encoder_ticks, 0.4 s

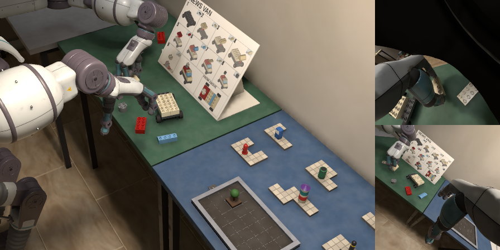R joints 105 140 -57 138 112 -53 4, 342 -532 245, 0 0 -100, 100 0 0, 119, tips 21 -14 152, 30 130 154, 6 130 155. L joints 117 8 -83 85 118 -96 -88, 595 -178 52, 1 1 -100, 98 21 1, 36, tips 21 -20 153, 21 -97 154, 9 -54 81. Torso joints 284. Camera -180 -1359 1103, 49 55 -67, 75 -66 2
3238,3638,1395,3621,3322,1448,2092,119,21,-14,152,30,130,154,6,130,155,3382,2137,1102,3015,3386,961,1044,36,21,-20,153,21,-97,154,9,-54,81,284

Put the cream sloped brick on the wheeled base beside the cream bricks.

3239,3638,1394,3620,3322,1447,2091,119,21,-14,152,30,130,154,6,130,155,3404,2204,1116,3098,3356,1156,1357,22,22,-41,150,24,-75,151,9,-56,79,284
